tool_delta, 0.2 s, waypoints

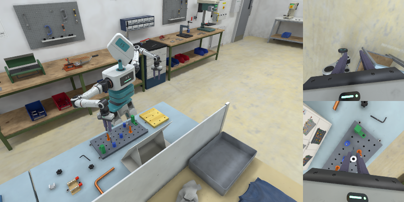R -366 970 1028, 0 100 0, -94 0 34, 23. L 50 964 1939, 0 100 0, 91 0 -41, 50. Base. Camera 1147, -1 56 83, 100 2 0

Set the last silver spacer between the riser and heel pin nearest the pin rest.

R500500518500500500477 L500500500500501500500 B500500500
